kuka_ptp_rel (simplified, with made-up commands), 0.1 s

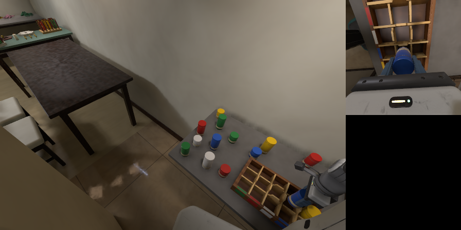R joints 32 22 133 0 26 -105, 378 -202 125, 0 0 -100, 95 -31 0, 48. Torso joints 539. Base. Camera -3 185 773, 64 30 -71, 42 -91 0

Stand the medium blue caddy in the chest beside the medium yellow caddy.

PTP_REL {A1 0.09, A2 2.34, A3 0.13, A4 0.07, A5 -2.48, A6 -0.16}
GRIP(39.9)
